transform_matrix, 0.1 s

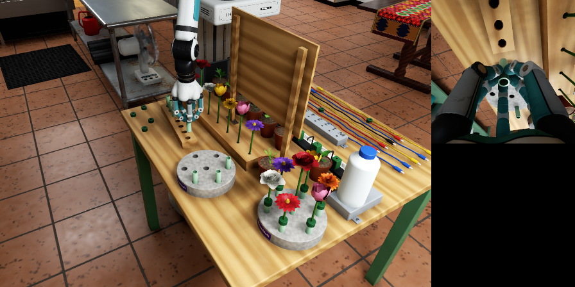R 390 -347 943, -1 0 -100, 95 31 -1, 13, tips 0 -14 147, 15 -5 146, 9 12 147, -8 11 147, -13 -4 146. Base. Camera 1277 -750 1578, -68 40 -61, 50 87 1
matrix: -0.313 0.950 -0.007 0.390 0.950 0.313 0.000 -0.347 0.002 -0.007 -1.000 0.943; gripper: 0.013; thumb: 0.000 -0.014 0.147; index: 0.015 -0.005 0.146; middle: 0.009 0.012 0.147; ring: -0.008 0.011 0.147; little: -0.013 -0.004 0.146
base: 0.000 0.000 0.000

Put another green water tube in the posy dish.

matrix: -0.254 0.967 -0.001 0.443 0.967 0.254 -0.003 -0.353 -0.003 -0.002 -1.000 0.946; gripper: 0.000; thumb: 0.000 -0.007 0.143; index: 0.007 -0.002 0.142; middle: 0.002 0.002 0.141; ring: -0.003 0.004 0.142; little: -0.006 -0.001 0.142
